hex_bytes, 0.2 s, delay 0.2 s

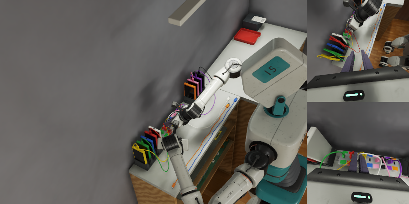R -79 1475 1227, -55 75 37, 56 0 83, 7. L -38 1314 957, 4 83 56, 99 3 -11, 28. Base. Camera 1544, -8 72 69, 99 11 0

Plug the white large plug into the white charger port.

7D2807820800800800FFF800800800800800800C83800800800
